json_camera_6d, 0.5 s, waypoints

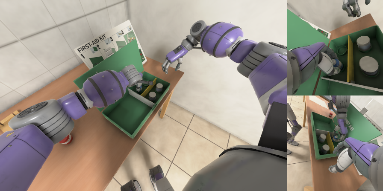R 164 -151 624, 0 58 82, -97 21 -15, 49, tips 15 15 125, 24 78 126, 7 78 126, -10 40 66. L -29 -52 642, -1 57 82, -9 82 -56, 25, tips 15 -26 124, 24 -65 125, 6 -65 125, -10 -43 56. Base. Head -25 55. Camera 546, 0 -57 -82
{"right": {"position": [0.164, -0.151, 0.624], "rotation": [0.256, 0.791, -0.556, -0.967, 0.209, -0.148], "gripper": 0.049, "thumb": [0.015, 0.015, 0.125], "index": [0.024, 0.078, 0.126], "middle": [0.007, 0.078, 0.126], "ring": [-0.010, 0.040, 0.066]}, "left": {"position": [-0.029, -0.052, 0.642], "rotation": [0.996, 0.079, -0.044, -0.090, 0.820, -0.565], "gripper": 0.025, "thumb": [0.015, -0.026, 0.124], "index": [0.024, -0.065, 0.125], "middle": [0.006, -0.065, 0.125], "ring": [-0.010, -0.043, 0.056]}, "base": [0.000, 0.000, 0.000], "head": [-0.437, 0.959]}

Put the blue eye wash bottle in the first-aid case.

{"right": {"position": [0.164, -0.151, 0.623], "rotation": [0.256, 0.791, -0.556, -0.967, 0.209, -0.148], "gripper": 0.050, "thumb": [0.015, 0.015, 0.125], "index": [0.024, 0.078, 0.126], "middle": [0.007, 0.079, 0.126], "ring": [-0.010, 0.040, 0.066]}, "left": {"position": [-0.029, -0.044, 0.653], "rotation": [0.996, 0.081, -0.042, -0.090, 0.821, -0.563], "gripper": 0.010, "thumb": [0.016, -0.039, 0.121], "index": [0.023, -0.059, 0.124], "middle": [0.006, -0.060, 0.123], "ring": [-0.010, -0.042, 0.056]}, "base": [0.000, 0.000, 0.000], "head": [-0.435, 0.959]}
